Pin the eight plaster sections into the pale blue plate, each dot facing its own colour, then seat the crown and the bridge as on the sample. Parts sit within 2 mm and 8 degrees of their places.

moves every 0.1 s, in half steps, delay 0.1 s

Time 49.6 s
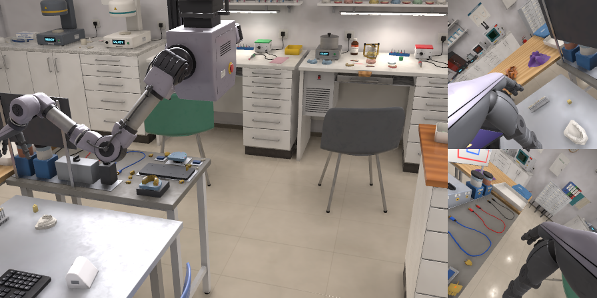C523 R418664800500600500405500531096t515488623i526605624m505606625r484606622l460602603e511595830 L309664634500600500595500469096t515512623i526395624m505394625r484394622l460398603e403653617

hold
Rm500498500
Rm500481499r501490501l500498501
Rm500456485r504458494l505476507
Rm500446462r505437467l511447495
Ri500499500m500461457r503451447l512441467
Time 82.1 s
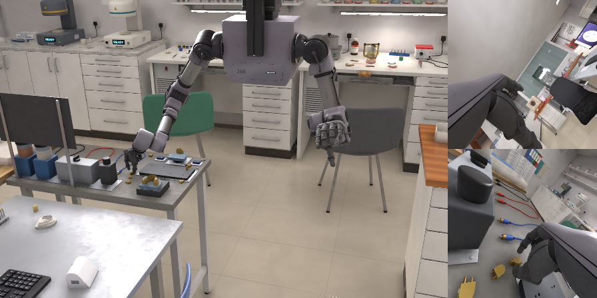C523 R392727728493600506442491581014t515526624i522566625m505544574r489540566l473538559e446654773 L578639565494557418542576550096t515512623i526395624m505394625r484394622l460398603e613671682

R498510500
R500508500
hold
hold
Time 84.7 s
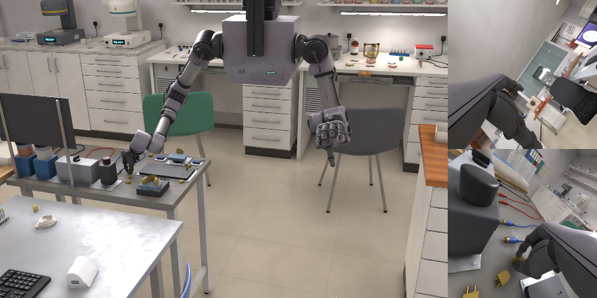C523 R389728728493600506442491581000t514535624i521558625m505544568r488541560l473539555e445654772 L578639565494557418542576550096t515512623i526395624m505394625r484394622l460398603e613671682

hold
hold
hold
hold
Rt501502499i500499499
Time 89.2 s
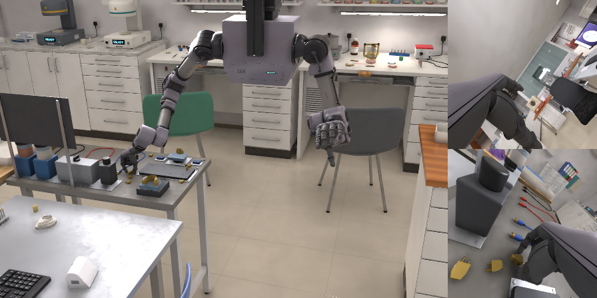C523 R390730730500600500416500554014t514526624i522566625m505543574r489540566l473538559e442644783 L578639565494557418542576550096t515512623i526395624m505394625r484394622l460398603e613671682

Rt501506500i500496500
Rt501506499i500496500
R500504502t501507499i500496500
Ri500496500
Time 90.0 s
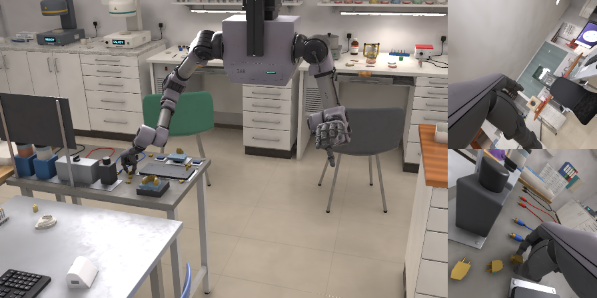C523 R390730730500600500416500554005t515531624i522559625m505543573r489540565l473538559e442644783 L578639565494557418542576550096t515512623i526395624m505394625r484394622l460398603e613671682

R502496500m500500497r500500497l500500498
R502490500m500500497r500500497l500500498
R500484500
R498480502m500500497r500500497l500500498
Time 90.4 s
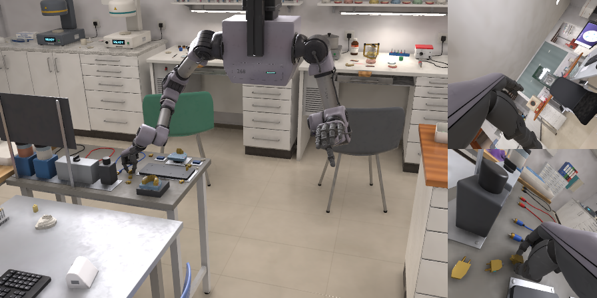C523 R390729730500600500416500554005t514532624i522559626m505544569r489540561l473538555e441643783 L578639565494557418542576550096t515512623i526395624m505394625r484394622l460398603e613671682

R500472500
R500470500m500500497r500501498l500501498
R498478500
hold
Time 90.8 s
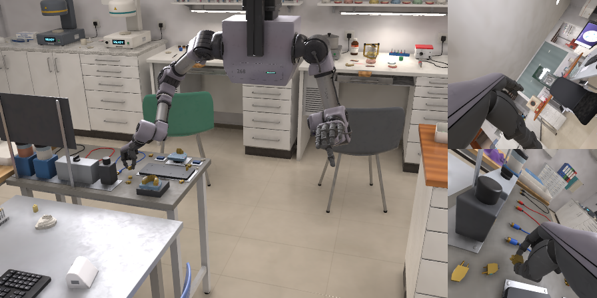C523 R390723730500600500416500554005t514532624i522559626m505544566r488541558l473538553e436637785 L578639565494557418542576550096t515512623i526395624m505394625r484394622l460398603e613671682

Ri499493497m500501499r500501499l500501499
hold
R500500500
B496501501
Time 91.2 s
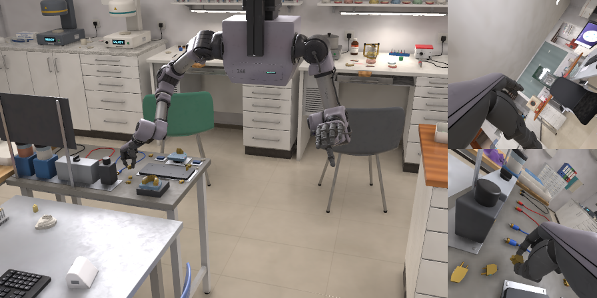C523 R390723730500600500416500554005t514532624i521559625m505544565r488542557l472539552e435635785 L578639565494557418542576550096t515512623i526395624m505394625r484394622l460398603e613671682

B489502503
B481504505
B473506507
B465508509
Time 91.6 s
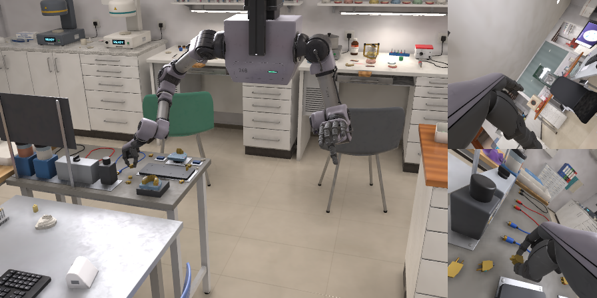C523 R392723733500600500416500554005t514532624i521559625m505545564r488542557l472539552e436635787 L582639570494557418542576550096t515512623i526395624m505394625r484394622l460398603e615671686

B458510511
B451511513
B445512515
B440513516
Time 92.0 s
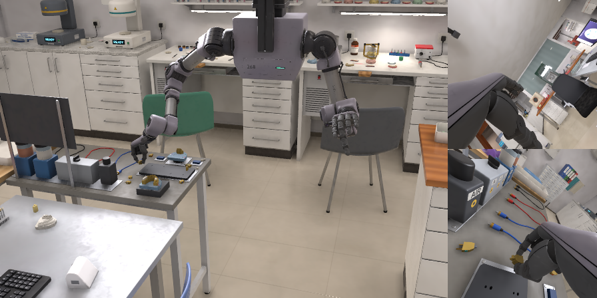C523 R401723744500600500414500551005t514532624i521559625m505545564r488542557l472539552e443635799 L597638588497557418540576552096t515512623i526395624m505394625r484394622l460398603e625671703

B437513517
B433514518
B429515520
B427516520
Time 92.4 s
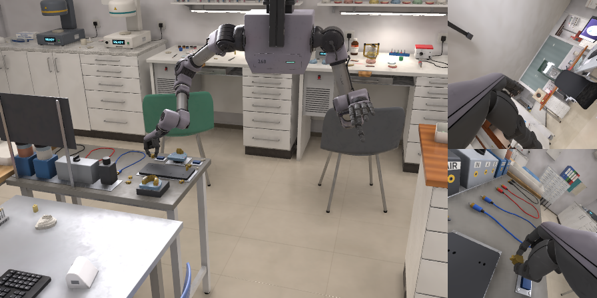C523 R414723761500600500411500546005t514532624i521559625m505545564r488542557l472539552e452635817 L617639614501557418537576554096t515512623i526395624m505394625r484394622l460398603e639671730

B426516520
B427515519
B428515519
B429515519
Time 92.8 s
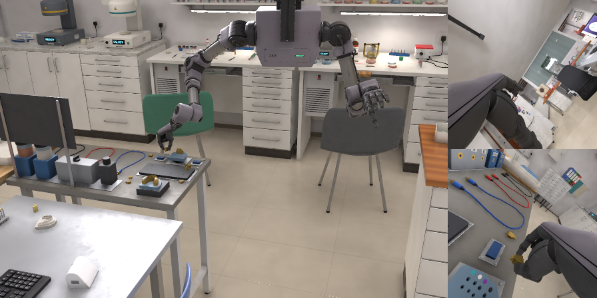C523 R427723781500600500409500541005t514532624i521559625m505545564r488542557l472539552e462635839 L638639646506557418534576556096t515512623i526395624m505394625r484394622l460398603e654671763

B431515519
B434514518
B438513517
B445512515
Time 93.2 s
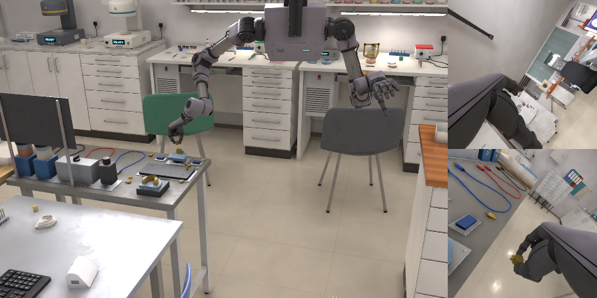C523 R438723800500600501407500536005t514532624i521559625m505545564r488542557l472539552e470635860 L656639677510557419531576557096t515512623i526395624m505394625r484394622l460398603e666670795

B451511513
B457510511
B464508509
B471506508
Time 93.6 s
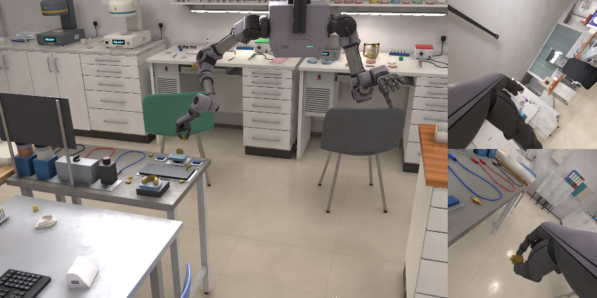C523 R446723814500600500406500533005t514532624i521559625m505545564r488542557l472539552e476635876 L668639698513557419529576558096t515512623i526395624m505394625r484394622l460398603e673671818

B478505506
B487503504
hold
hold
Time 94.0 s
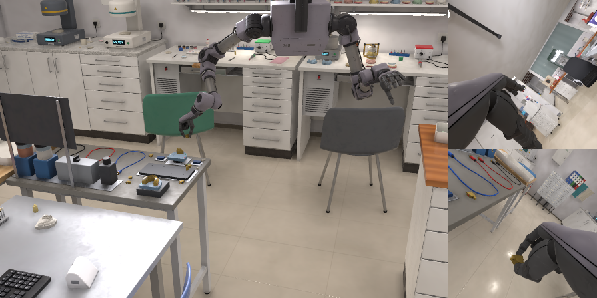C523 R448723819500600500405500531005t514532624i521559625m505545564r488542557l472539552e478635883 L672639707515557419528576559096t515512623i526395624m505394625r484394622l460398603e676671829

hold
hold
hold
Rt502508498i499494499
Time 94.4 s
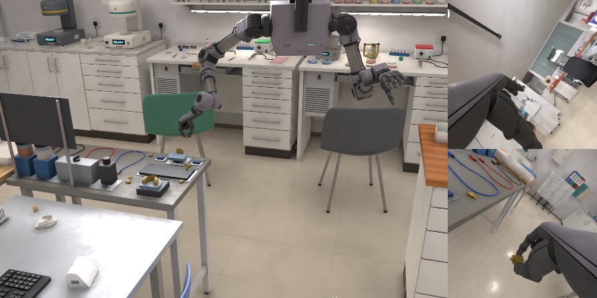C523 R448723819500600500405500531005t514532624i521559625m505545564r488542557l472539552e478635883 L672639707515557419528576559096t515512623i526395624m505394625r484394622l460398603e676671829

hold
hold
hold
R504492484500494500500
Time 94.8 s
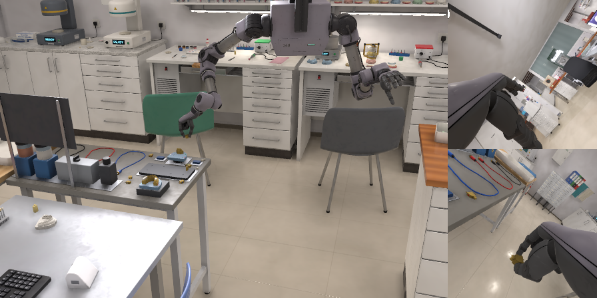C523 R448723819500600500405500531005t514532624i522559626m505545564r488542557l472539552e478635883 L672639707515557419528576559096t515512623i526395624m505394625r484394622l460398603e676671829

R508486469500486500500
R513490447500474500500
R516498436500468500500
R519502430500464500500
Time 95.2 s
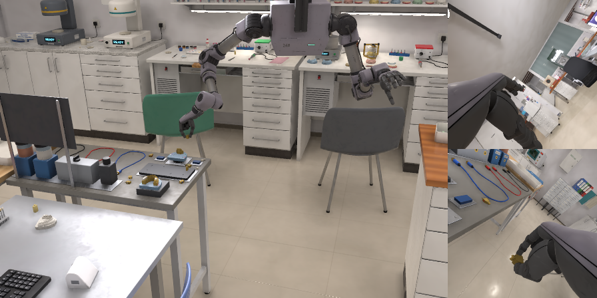C523 R450721812500600501402500519005t514532624i522559626m505545564r488542557l472539552e479637882 L672639707515557419528576559096t515512623i526395624m505394625r484394622l460398603e676671829

R517502428500460500500
R514502433498460500500
R516502434498460500500
R516502437498460500500
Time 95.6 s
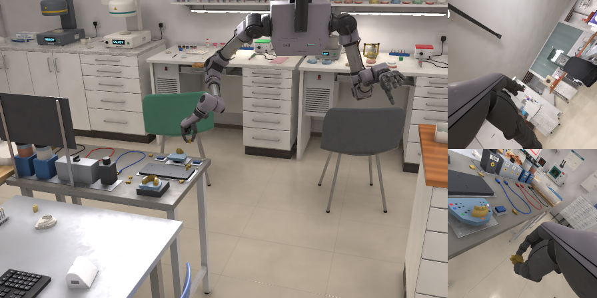C523 R453722797501600501400501492005t514532624i522559626m505545564r488542557l472539552e485647878 L672639707515557419528576559096t515512623i526395624m505394625r484394622l460398603e676671829

R516502437498460500500
R514500437498460500500
R514502437500460500500
R514502437500460500500
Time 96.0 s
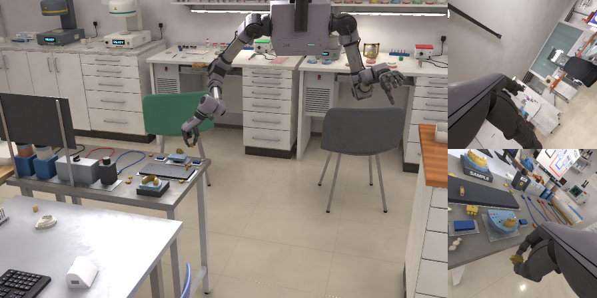C523 R456722786500600501406501467005t514532624i522559626m505545564r488542557l472539552e489652873 L672639707515557419528576559096t515512623i526395624m505394625r484394622l460398603e676671829

R516500436498460500500
R516500436498460500500
R517502432498460500500
R517502432500460500500
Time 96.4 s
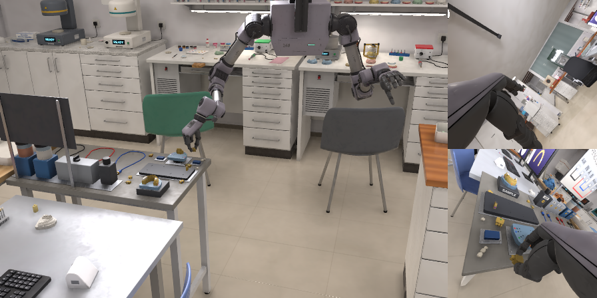C523 R460722771500600501421501439005t514532624i522559626m505545564r488542557l472539552e491657867 L672639707515557419528576559096t515512623i526395624m505394625r484394622l460398603e676671829

R517502430500460500500
R516502434498464500500
R513504441498472500500
R511508457500480500500
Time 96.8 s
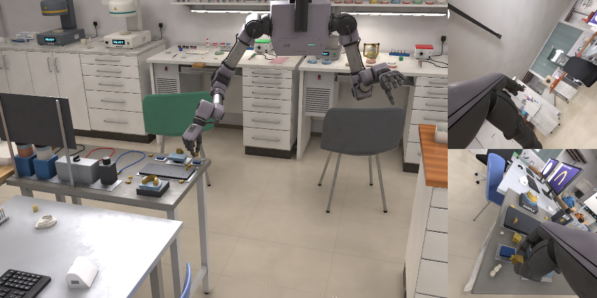C523 R462723759500600501438500422005t514532624i522559626m505545564r488542557l472539552e494661857 L672639707515557419528576559096t515512623i526395624m505394625r484394622l460398603e676671829

R507512473500488500500
R503516488500494500500t502507498i499492497
R500514498
R500508500
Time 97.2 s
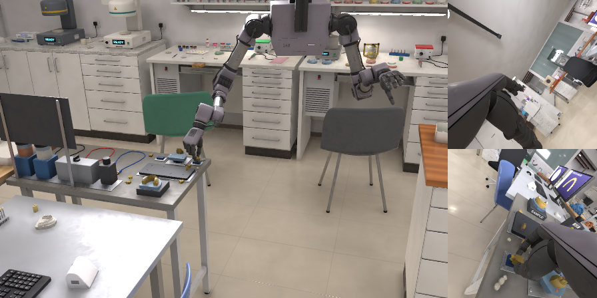C523 R464725752500600501446501416005t515532624i521559626m505545564r488542557l472539552e497664851 L672639707515557419528576559096t515512623i526395624m505394625r484394622l460398603e676671829

R500504500t502506499i500495499
Rt501502500i500499500
Rt499500500i500501500
Rt500499500
